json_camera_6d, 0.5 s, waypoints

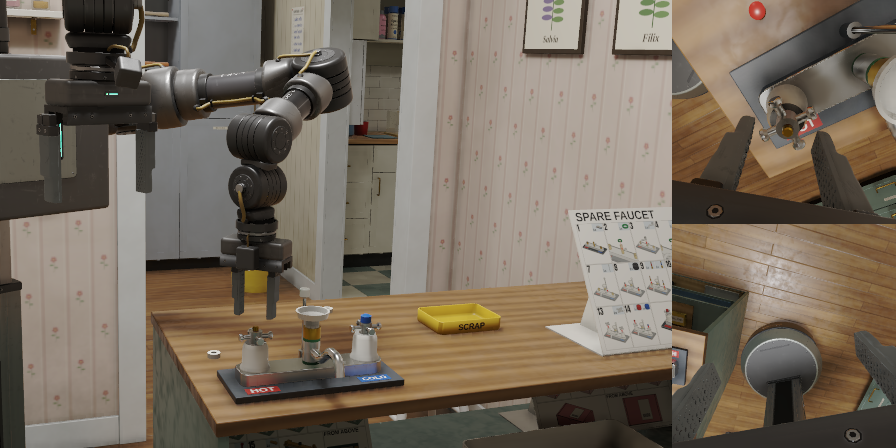R -270 -43 978, -4 98 19, -65 12 -75, 110. L -135 142 1423, -4 98 19, 94 10 -31, 48. Base. Camera 550, 4 -98 -19
{"right": {"position": [-0.270, -0.043, 0.978], "rotation": [0.755, 0.154, -0.637, -0.654, 0.118, -0.747], "gripper": 0.110}, "left": {"position": [-0.135, 0.142, 1.423], "rotation": [0.327, -0.162, 0.931, 0.944, 0.097, -0.315], "gripper": 0.048}, "base": [0.000, 0.000, 0.000]}

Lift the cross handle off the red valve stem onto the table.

{"right": {"position": [-0.270, -0.043, 0.979], "rotation": [0.756, 0.153, -0.637, -0.654, 0.118, -0.747], "gripper": 0.110}, "left": {"position": [-0.133, 0.151, 1.417], "rotation": [0.370, -0.158, 0.916, 0.928, 0.104, -0.357], "gripper": 0.048}, "base": [0.000, 0.000, 0.001]}
